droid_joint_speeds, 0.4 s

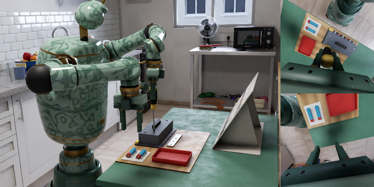R joints 117 73 -104 120 -119 108 -71, 417 -338 177, 0 1 -100, 99 -11 0, 50. L joints 124 -2 -103 84 -91 95 -119, 433 -82 230, -3 -2 -100, -16 99 -2, 29. Torso joints 278. Base. Camera 768 -1375 568, -28 93 -24, 96 28 -3

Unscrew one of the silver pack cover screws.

[0.00, 0.00, 0.00, 0.00, 0.00, 0.00, 0.00, 0.54, -0.04, 0.03, 0.02, 0.03, -0.02, -0.04, 1.51, 0.83, 0.000, 0.000, 0.000, 0.000]
